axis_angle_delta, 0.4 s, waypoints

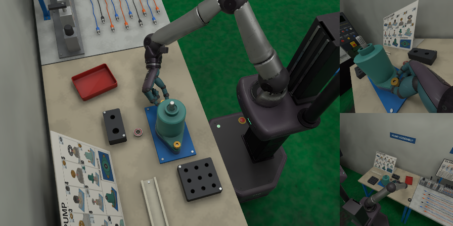R 482 -55 922, -40 72 -57, 88 48 0, 11, tips 15 29 125, 15 66 126, 7 44 74, -10 40 66, -21 39 60. Base. Camera 686 576 2022, -17 -46 -87, -96 28 4

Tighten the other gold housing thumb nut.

position: 0.0 0.0 0.0; rotation: -0.19 -0.08 -0.98 14.3; gripper: 0.0; thumb: 0.5 3.9 -2.0; index: 0.7 -4.2 -2.1; middle: 0.0 0.0 -0.5; ring: 0.0 0.0 -0.5; little: 0.1 0.2 -0.5
